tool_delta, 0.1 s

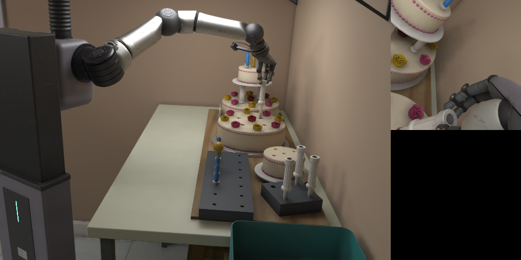R 262 304 1476, 0 100 0, 72 0 69, 17, tips 12 24 104, 20 53 105, 5 53 105, -8 36 47. Base. Camera 547, 1 32 95, 100 -3 0

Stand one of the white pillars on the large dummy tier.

R500500508500500500485t501515496i498493498m500491496r500500500 B500500500
